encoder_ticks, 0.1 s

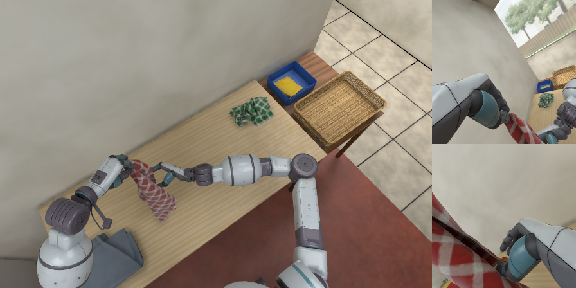R joints 115 44 -85 108 44 -16 126, 791 83 329, -1 98 -20, 100 1 0, 27, tips 21 34 153, 30 81 154, 6 82 154. L joints 130 43 -51 91 100 -69 0, 754 99 630, 27 -39 -88, -51 72 -47, 0, tips 21 -48 154, 29 -66 155, 8 -59 154. Torso joints 376. Base. Camera 293 4 1500, 38 -21 -90, -56 -83 -4
3358,2550,1083,3277,2544,1871,3481,27,21,34,153,30,81,154,6,82,154,3529,2533,1471,3087,3184,1259,2051,0,21,-48,154,29,-66,155,8,-59,154,376,0,0,2048

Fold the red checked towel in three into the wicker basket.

3358,2550,1083,3277,2543,1871,3481,20,21,38,153,30,77,154,6,77,154,3529,2533,1471,3087,3184,1259,2051,0,26,-86,136,29,-40,143,7,-49,148,376,0,0,2048
